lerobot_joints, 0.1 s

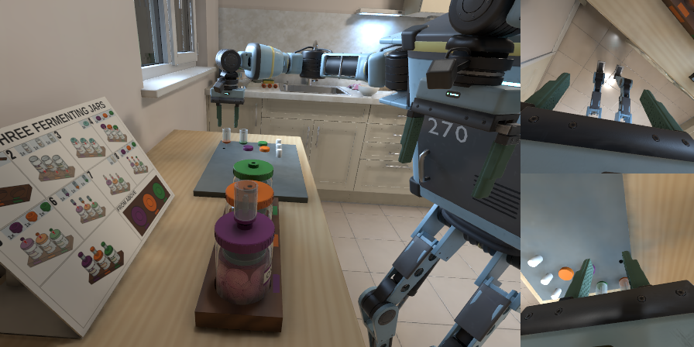R joints 97 80 -73 81 87 -91 -67, 448 -603 137, 1 0 -100, 92 -40 0, 46. L joints 132 35 -90 129 -71 88 -86, 336 107 244, 0 0 -100, 0 -100 0, 110. Torso joints 440. Base. Camera 725 355 396, -36 -84 -41, -93 37 5
{"right_j1.pos": 97.4, "right_j2.pos": 79.9, "right_j3.pos": -73.1, "right_j4.pos": 80.5, "right_j5.pos": 87.3, "right_j6.pos": -90.8, "right_j7.pos": -66.5, "right_grip.pos": 42, "left_j1.pos": 132.0, "left_j2.pos": 34.5, "left_j3.pos": -90.0, "left_j4.pos": 128.8, "left_j5.pos": -71.2, "left_j6.pos": 88.4, "left_j7.pos": -86.2, "left_grip.pos": 100, "t1.pos": 439.7, "forward.pos": 0.0, "left.pos": 0.0, "turn_left.pos": 0.0}

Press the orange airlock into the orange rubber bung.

{"right_j1.pos": 95.5, "right_j2.pos": 80.6, "right_j3.pos": -72.5, "right_j4.pos": 72.1, "right_j5.pos": 87.3, "right_j6.pos": -89.1, "right_j7.pos": -75.5, "right_grip.pos": 42, "left_j1.pos": 131.9, "left_j2.pos": 34.5, "left_j3.pos": -90.1, "left_j4.pos": 128.7, "left_j5.pos": -71.2, "left_j6.pos": 88.4, "left_j7.pos": -86.2, "left_grip.pos": 100, "t1.pos": 439.7, "forward.pos": 0.0, "left.pos": 0.0, "turn_left.pos": 0.0}
